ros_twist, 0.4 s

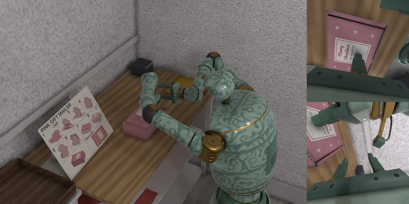R 582 -136 969, 98 0 -20, 20 0 98, 60. L 592 -20 897, 1 -1 -100, -100 0 -1, 0. Base. Camera -322 1626 2276, 39 -72 -57, -88 -48 1

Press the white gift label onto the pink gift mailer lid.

right_twist: {linear: {x: 0.017, y: -0.044, z: 0.070}, angular: {x: 0.00, y: 0.00, z: 0.00}}
right_gripper: {position: 0.060}
left_twist: {linear: {x: -0.004, y: 0.000, z: -0.025}, angular: {x: 0.00, y: 0.00, z: 0.00}}
left_gripper: {position: 0.000}
cmd_vel: {linear: {x: 0.000, y: 0.000}, angular: {z: 0.000}}
